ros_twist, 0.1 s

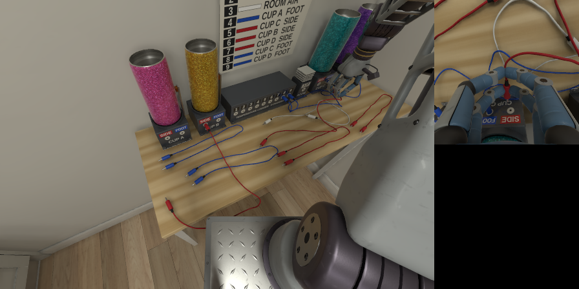R 875 -310 65, 4 -7 -100, -28 96 -7, 0, tips 19 -8 145, 18 4 143, -18 11 146, -18 -11 146. Base. Head 0 55. Camera 304 190 493, 58 0 -82, 0 -100 0

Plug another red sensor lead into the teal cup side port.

twist: {linear: {x: 0.067, y: 0.021, z: -0.044}, angular: {x: -0.05, y: 0.04, z: 0.30}}
gripper: {position: 0.000}
thumb: {thumb_x: 0.000, thumb_y: 0.000, thumb_z: 0.000}
index: {index_x: 0.000, index_y: 0.000, index_z: 0.000}
middle: {middle_x: 0.000, middle_y: 0.000, middle_z: 0.000}
ring: {ring_x: 0.000, ring_y: 0.000, ring_z: 0.000}
cmd_vel: {linear: {x: 0.000, y: 0.000}, angular: {z: 0.00}}
head: {pan: 0.00, tilt: 0.00}
